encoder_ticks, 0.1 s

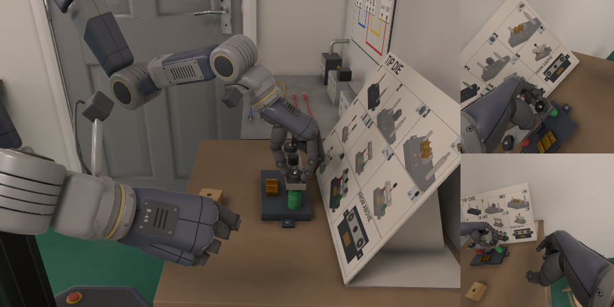R joints 5 12 45 102 48 -95 -7, 447 -294 152, 20 72 -67, 96 -26 0, 31, tips 15 15 125, 15 79 125, 6 44 74, -10 40 66, -21 39 60. L joints -23 38 -12 68 -5 -67 19, 585 -62 97, 4 -1 -100, -96 28 -4, 21, tips 14 -27 124, 24 -64 126, 6 -62 125, -10 -42 57, -22 -41 51. Torso joints 592. Base. Camera 511 -722 468, -7 89 -45, 100 6 -3
2106,2186,2565,3210,2596,970,1966,31,15,15,125,15,79,125,6,44,74,-10,40,66,-21,39,60,1789,2475,1912,2825,1993,1281,2265,21,14,-27,124,24,-64,126,6,-62,125,-10,-42,57,-22,-41,51,592,0,0,2048

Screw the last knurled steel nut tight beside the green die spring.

2107,2187,2565,3209,2596,970,1965,31,15,15,125,15,79,126,6,44,74,-10,40,66,-21,39,60,1816,2477,1908,2821,2072,1299,2146,6,19,-64,108,20,-42,117,5,-47,118,-10,-42,56,-21,-41,51,592,0,0,2048
